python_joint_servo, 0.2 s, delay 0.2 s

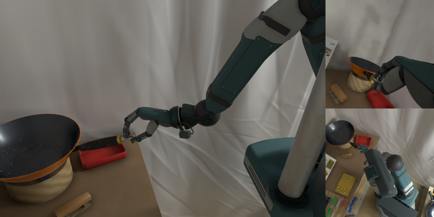R joints -76 20 134 -49 21, 172 544 1008, -5 64 -76, 47 69 55, 11, tips 15 35 124, 24 61 125, 6 60 124. Torso joints 611. Base. Camera -425 505 1468, 85 -8 -52, -9 -100 1
arm.servo_j([-1.320, 0.352, 2.347, -0.847, 0.361])
arm.gripper.move(0.011)
arm.move_thumb(0.015, 0.035, 0.124)
arm.move_index(0.024, 0.061, 0.125)
arm.move_middle(0.006, 0.060, 0.124)
torso.move(0.611)
base.move(0.000, 0.000, 0.000)

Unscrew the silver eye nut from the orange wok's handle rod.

arm.servo_j([-1.380, 0.334, 2.339, -0.838, -0.514])
arm.gripper.move(0.000)
arm.move_thumb(0.016, 0.043, 0.122)
arm.move_index(0.023, 0.056, 0.124)
arm.move_middle(0.006, 0.057, 0.124)
